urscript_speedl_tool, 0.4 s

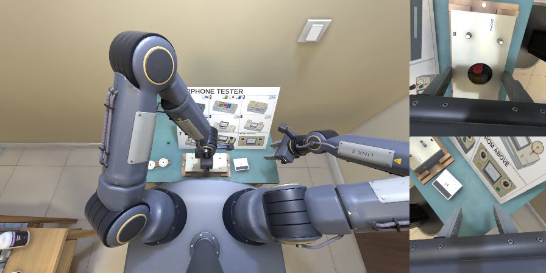R 270 668 271, -35 91 23, 55 0 84, 53. L 6 730 248, -1 100 0, 0 0 -100, 85. Base. Head 0 63. Camera 1563, 0 89 45, 100 0 0

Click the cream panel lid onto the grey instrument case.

speedl(in_tool([0.000, 0.000, 0.000, 0.00, 0.00, 0.00]), a=5) # right
rq_move(133) # right
speedl(in_tool([0.000, 0.000, 0.002, 0.00, 0.00, 0.00]), a=5) # left
rq_move(24) # left
set_base([0.000, 0.000, 0.000])
set_head([0.00, 0.00])
